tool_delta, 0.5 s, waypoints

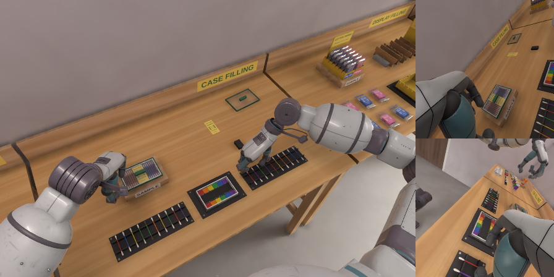R 197 944 612, 1 100 -2, -89 0 -45, 30, tips 24 21 140, 25 88 135, 8 54 93. L -239 809 454, 0 100 0, -7 0 -100, 29, tips 23 -21 141, 25 -87 135, 8 -54 93. Base. Camera 1025, 3 79 62, 100 -3 0

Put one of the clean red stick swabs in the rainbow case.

R500500516500500500479t500514493i501486500m500500501 L570505558500501542479t500485492i501514500m500500500 B500500500
